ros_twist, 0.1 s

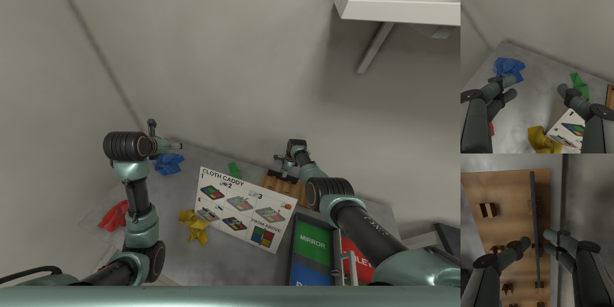R 631 -309 872, 3 -1 -100, 92 -38 3, 18, tips 0 -18 146, 12 17 146, -12 17 147. L 545 238 1192, 69 0 -72, 0 -100 0, 59, tips 0 39 146, 12 -38 147, -12 -38 147. Base. Head 0 49. Camera 133 0 1620, 66 0 -75, 0 -100 0

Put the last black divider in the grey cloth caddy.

right_twist: {linear: {x: 0.000, y: 0.000, z: 0.000}, angular: {x: 0.00, y: 0.00, z: 0.00}}
right_gripper: {position: 0.018}
right_thumb: {thumb_x: 0.000, thumb_y: 0.000, thumb_z: 0.000}
right_index: {index_x: 0.000, index_y: 0.000, index_z: 0.000}
right_middle: {middle_x: 0.000, middle_y: 0.000, middle_z: 0.000}
left_twist: {linear: {x: 0.000, y: 0.000, z: 0.000}, angular: {x: 0.00, y: 0.00, z: 0.00}}
left_gripper: {position: 0.060}
left_thumb: {thumb_x: 0.000, thumb_y: 0.000, thumb_z: 0.000}
left_index: {index_x: 0.000, index_y: 0.000, index_z: 0.000}
left_middle: {middle_x: 0.000, middle_y: 0.000, middle_z: 0.000}
cmd_vel: {linear: {x: 0.000, y: 0.000}, angular: {z: 0.00}}
head: {pan: 0.00, tilt: 0.00}
